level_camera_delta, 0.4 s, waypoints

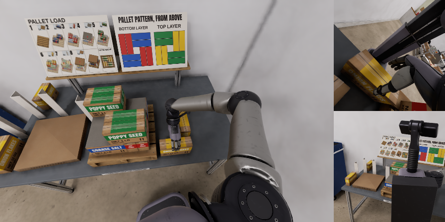R 48 652 298, 0 100 0, 11 0 -99, 74, tips 13 -4 104, 17 83 106, 3 83 106, -10 83 102. Base. Head -23 53. Camera 788, 0 80 60, 100 0 0

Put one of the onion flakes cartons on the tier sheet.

R500539502500500500501t500500500i500501500m500501500r500500500 B500500500
